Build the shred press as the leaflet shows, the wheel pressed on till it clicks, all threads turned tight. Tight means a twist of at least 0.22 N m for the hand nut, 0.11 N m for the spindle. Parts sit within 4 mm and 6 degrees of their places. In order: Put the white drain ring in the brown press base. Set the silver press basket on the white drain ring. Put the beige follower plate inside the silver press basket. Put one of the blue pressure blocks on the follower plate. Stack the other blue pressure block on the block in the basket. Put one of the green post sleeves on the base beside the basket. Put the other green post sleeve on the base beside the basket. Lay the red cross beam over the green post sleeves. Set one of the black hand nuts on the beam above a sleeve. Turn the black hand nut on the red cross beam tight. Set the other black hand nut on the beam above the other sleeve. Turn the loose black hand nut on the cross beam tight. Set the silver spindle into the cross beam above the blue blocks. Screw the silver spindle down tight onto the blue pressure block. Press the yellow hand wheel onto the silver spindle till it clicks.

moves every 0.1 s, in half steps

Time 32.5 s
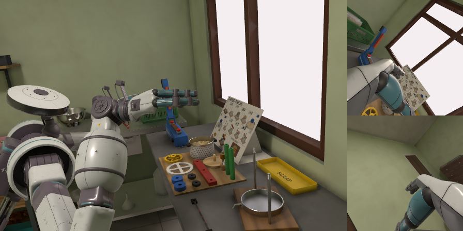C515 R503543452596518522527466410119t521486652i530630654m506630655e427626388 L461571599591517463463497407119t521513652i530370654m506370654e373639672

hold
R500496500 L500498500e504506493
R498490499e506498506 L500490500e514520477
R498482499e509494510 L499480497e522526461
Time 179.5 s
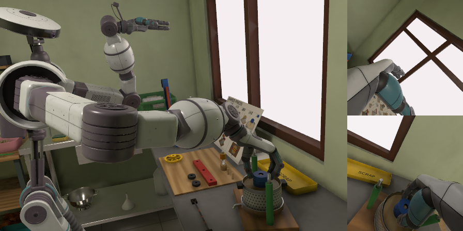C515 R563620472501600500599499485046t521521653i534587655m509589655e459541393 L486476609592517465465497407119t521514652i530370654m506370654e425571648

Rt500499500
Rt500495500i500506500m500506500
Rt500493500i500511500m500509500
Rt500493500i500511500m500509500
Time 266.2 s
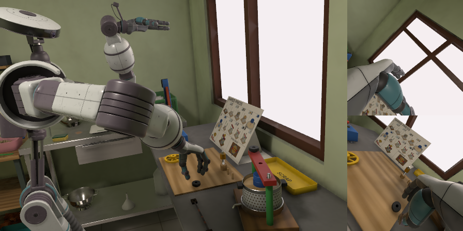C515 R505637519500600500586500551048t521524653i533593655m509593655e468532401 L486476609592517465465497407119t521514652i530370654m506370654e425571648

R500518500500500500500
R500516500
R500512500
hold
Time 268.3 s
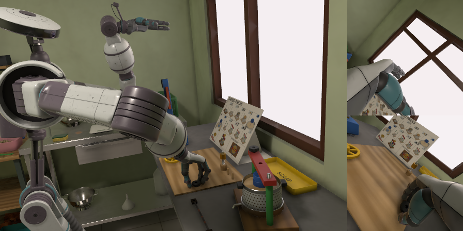C515 R506650524499600500586501551039t521528654i533586655m509587655e475538410 L486476609592517465465497407119t521514652i530370654m506370654e425572648

R502496501t500505500i500494500m500495500
Rt500505500i500494500m500495500
Rt500505500i500494500m500499500
Rt500500499i500494500
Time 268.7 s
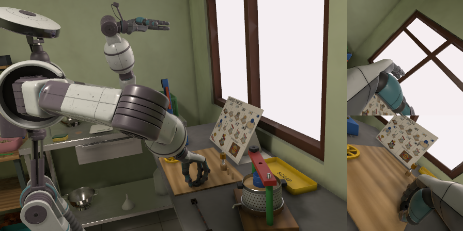C515 R506649524500600500586500551028t522532654i533579655m509583655e475538410 L486476609592516465465497407119t521514652i530370654m506370654e425571648

Ri500494499
Rt500506499i500497499m500496499
Rt501515497i499496498m500494498
Rt501517497m500494498
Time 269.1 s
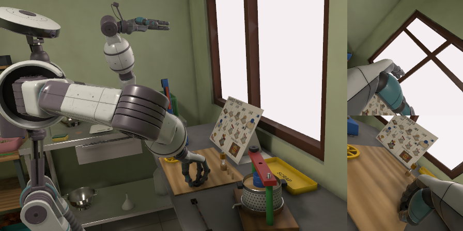C515 R506649524500600500586500551026t522533653i534576655m509583655e475538410 L486476609592517465465497407119t521514652i530370654m506370654e425571648

R500496500i499495498m500493498
R500478500i499494498
R501456498500498500500
R503432491502492494500m499492497
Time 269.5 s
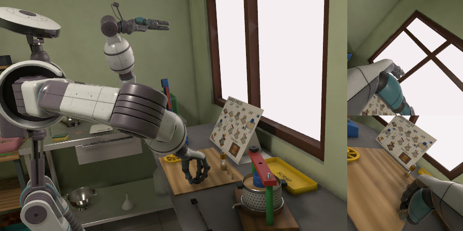C515 R506644524500600500586500552025t522534653i533576654m509583655e474536408 L486476609592516465465497407119t521514652i530370654m506370654e425571648

R510418484503488484500t501515496e465470454
R515422475506484477500i499493498e454476444
R519436468505482472500t501517496m500491497
R523452463504482470500t501518495i499492498
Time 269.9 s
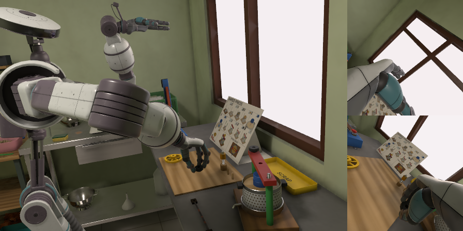C515 R510628520516599504578485561024t522535653i533576654m509583655e464531397 L486476609592516464464497407119t521514652i530370654m506370654e425572648

R527458463502482469500
R531464460500482470500
R531466458498482470500t500518495
R537468453493480470500
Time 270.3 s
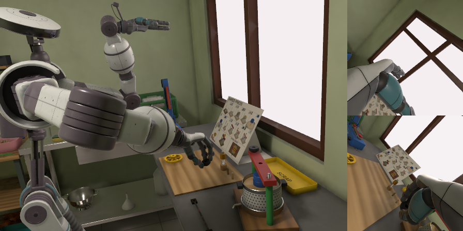C515 R518619511537593508564468570024t522535653i534576655m509583655e452532386 L486476609592516464464497407119t521514652i530370654m506370654e425572648

R541468448489478475500
R546468446486478487500
R548468447483478494500
R546468450484478497500
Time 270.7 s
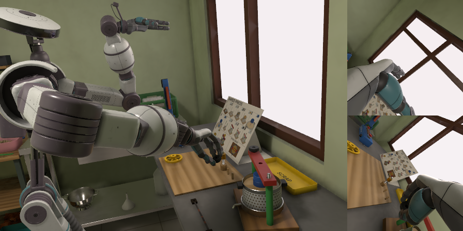C515 R527612500547588506547469583024t522535653i534576655m509583655e442531379 L486476609592516464464497407119t521514652i530370654m506370654e425572648

R541470455484480499500
R536470457484482499500
R536472457485482499500
R536472457485482499500
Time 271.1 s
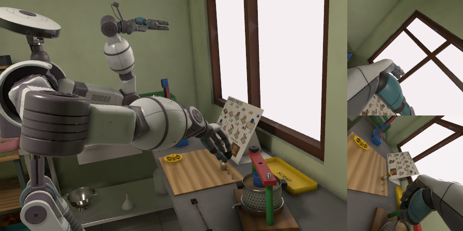C515 R536606490547588503533478592024t522535653i534576655m509583655e439529377 L486476609592516465464497407119t521514652i530370654m506370654e425572648

R534472457485482499500
R535470453485482501500
R541468446483480507500
R543466443481478513500
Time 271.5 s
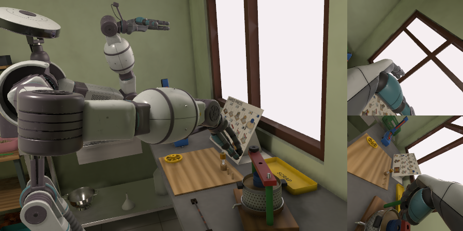C515 R543600481547588501522487597024t522535653i534576655m509583655e438528376 L486476609592516465464497407119t521514652i530370654m506370654e425572648

R543468443485478520500
R542474445488480528500
R540480446490482530500
R540484446492482531500
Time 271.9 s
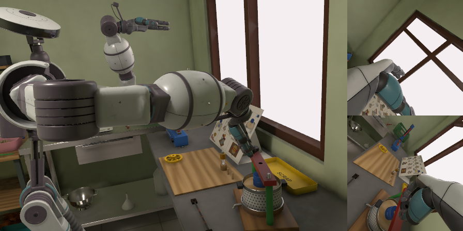C515 R552594468530595499505500600024t522535653i534576655m509583655e446524381 L486476609592517465465497407119t521514652i530370654m506370654e425571648

R538486443495482534500
R539488441497484533500
R538492439498486531500
R535496440497486527500e560484559
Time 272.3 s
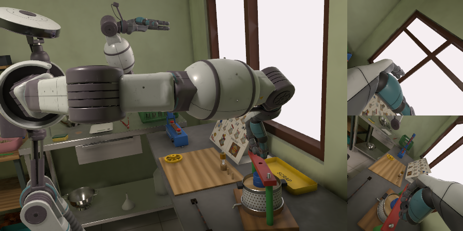C515 R558591457511599500493500600024t522535653i534576655m509583655e458520392 L486476609592517465465497406119t521514652i530370654m506370654e425571648

R530500449499490516500e546490545
R521502463497496508500t500517495m499490496e528494529
R510512478e514504513
R503512491e506500506
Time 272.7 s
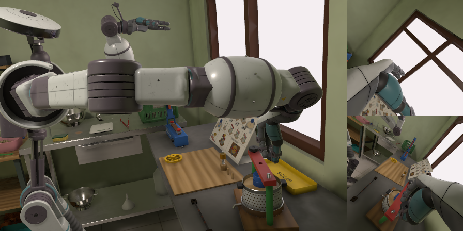C515 R564591447500600501487499599024t522535653i534576655m509583654e465519398 L487476609592517465465497407119t521514652i530370654m506370654e425571648

R499522496e505506504
R501514498
R500512500
hold
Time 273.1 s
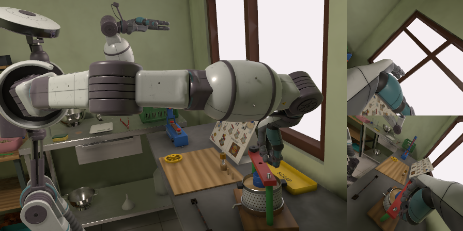C515 R564594446500600500488500599024t522535653i534576655m508583654e465520399 L486476609592517465465497407119t521514652i530370654m506370654e425572648

hold
hold
hold
hold
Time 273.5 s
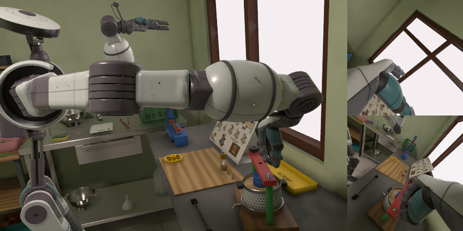C515 R564594446500600500488500599024t522535653i534576655m508583654e465520399 L486476609592517465465497407119t521514652i530370654m506370654e425572648

R491508497504500501500
R481516494508500503500
R478518490508500503500
R481512494508500503500
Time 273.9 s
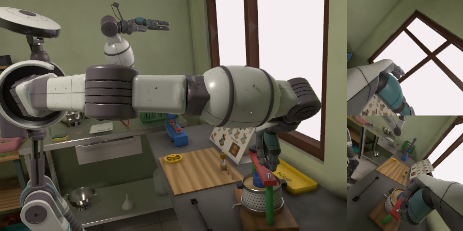C515 R561597445499600504488496599024t522535653i534576655m508583654e463522396 L486476609592517465465497407119t521514652i530370654m506370654e425572648

R488512498
R496512499
R500510500
R500508500
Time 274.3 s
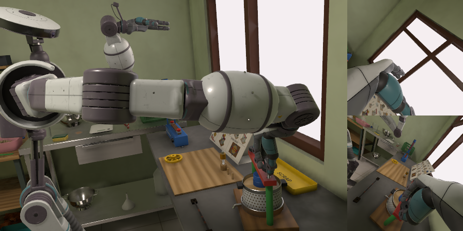C515 R559599445498600506488494599024t522535653i534576655m508583654e462523395 L486476609592517465465497407119t521514652i530370654m506370654e425572648

R500508500
R500508500e501514498
R500508500e501514498
R501510498e500506500
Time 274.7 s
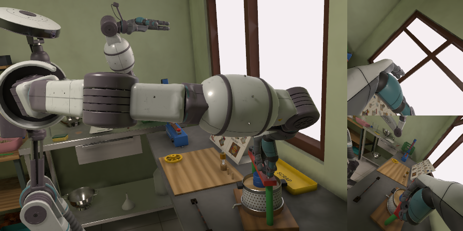C515 R559601445498600506488494599024t522535653i534576655m508583654e462525395 L486476609592517465465497407119t521514652i530370654m506370654e425572648

R502508501
R500514500
R500512500
R500506500
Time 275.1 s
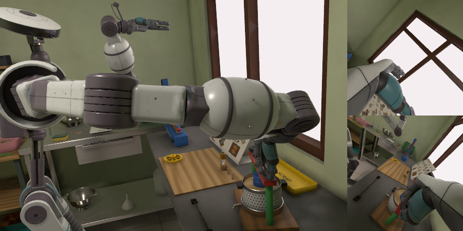C515 R559603445498600506488494599024t522535653i534576655m508583654e463526395 L486476609592517465465497407119t521514652i530370654m506370654e425572648

hold
hold
hold
Rt500513497i499494498m500492497
Rt500504499i500498499m500497499
